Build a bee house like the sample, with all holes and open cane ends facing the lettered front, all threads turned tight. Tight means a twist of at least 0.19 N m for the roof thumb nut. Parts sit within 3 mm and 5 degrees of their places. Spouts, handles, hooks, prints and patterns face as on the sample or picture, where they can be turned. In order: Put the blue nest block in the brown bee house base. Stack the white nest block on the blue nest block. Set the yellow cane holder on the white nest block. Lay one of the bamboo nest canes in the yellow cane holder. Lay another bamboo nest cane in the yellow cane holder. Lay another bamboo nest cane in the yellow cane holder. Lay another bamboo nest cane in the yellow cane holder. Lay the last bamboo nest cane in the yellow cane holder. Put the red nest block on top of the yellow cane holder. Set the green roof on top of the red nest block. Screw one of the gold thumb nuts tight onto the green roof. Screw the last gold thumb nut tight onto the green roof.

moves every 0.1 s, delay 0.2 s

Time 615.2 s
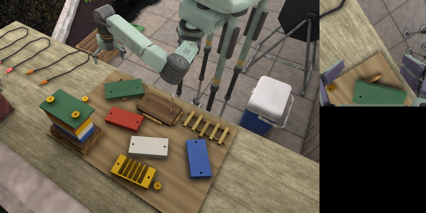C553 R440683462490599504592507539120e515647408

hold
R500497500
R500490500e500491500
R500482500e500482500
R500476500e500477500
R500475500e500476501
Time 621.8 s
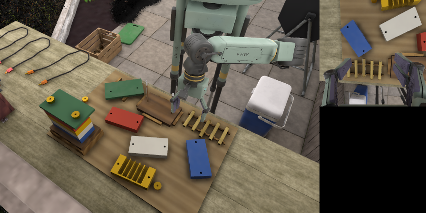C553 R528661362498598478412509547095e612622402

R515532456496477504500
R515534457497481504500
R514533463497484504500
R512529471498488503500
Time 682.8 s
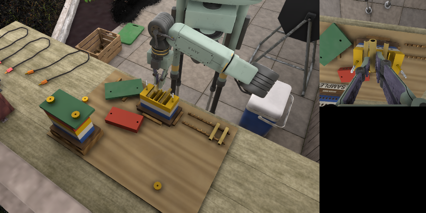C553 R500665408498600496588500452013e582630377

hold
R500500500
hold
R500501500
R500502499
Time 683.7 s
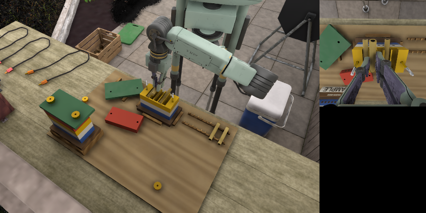C553 R499667406497600495585500447013e581631377

R499509497
R499505497
R499503498
hold
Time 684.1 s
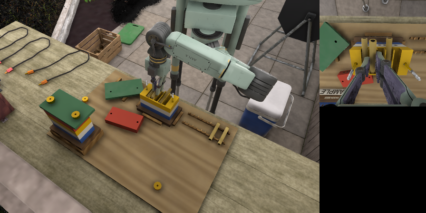C553 R498671405497600495585500447013e581634376

hold
hold
R500500500500500500510
R500500500501500500506
hold
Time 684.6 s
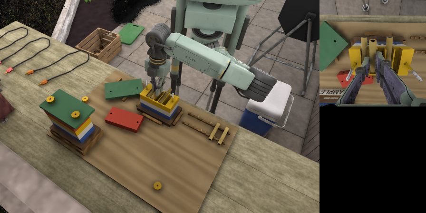C553 R498672405497600495585500447013e581634376

R500500500500500500500
hold
hold
hold
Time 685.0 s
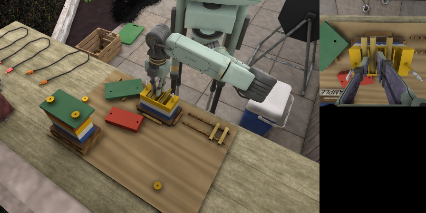C553 R498672405497600495585500447019e581634375

R502496500
R506492500501500499500
R516489500502500497500e513492508
R527488499503500494500e525483517
R538491497505499492500e532489519
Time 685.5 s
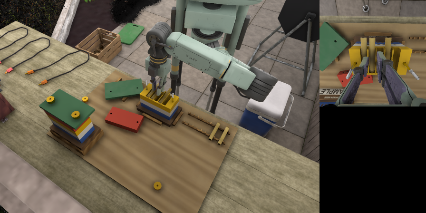C553 R499670405497600496585500447019e582634376

R546497494506499491504e538495522
R549504489505499491500e544493530
R549508485505499492500e542498531
R549510480504499492500e539500532
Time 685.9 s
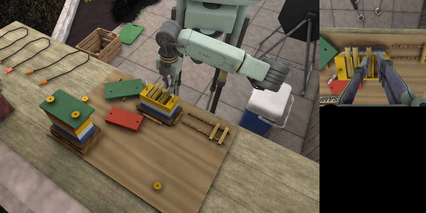C553 R514667403507600502585495447019e595630384

R545512475504500493500e533496533
R544514471503500494500e528497531
R541514468503500494500e521495526
R537516466503500494500e512494519
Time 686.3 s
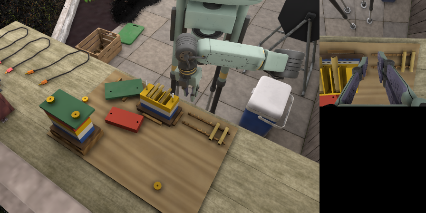C553 R534671395518598509585489448023e612629397

R535518463503499493500e507500509
R533520461502499493500e503506500
R530521462502500493500e498496500
R526521466502500494500e495494498
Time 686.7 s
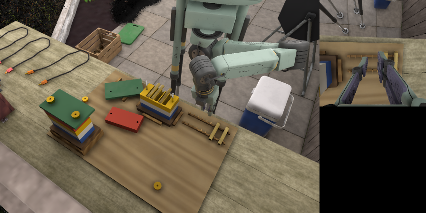C553 R550678381525596514584485448023e618628406

R522518471502500495500e496500495
R514514480
R508510488500501498500
hold
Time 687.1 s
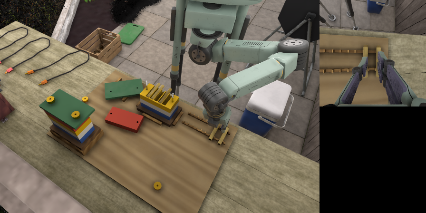C553 R562686367533592519583481448023e618628405

R500501499499500499500
hold
hold
R501503500
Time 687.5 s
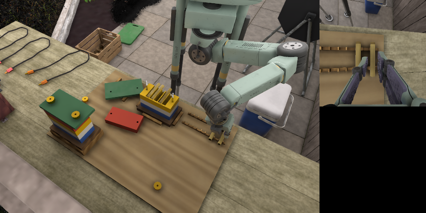C553 R564688364535592519582480447023e617629403

R502508500
R503513501
R504516501
R503513500
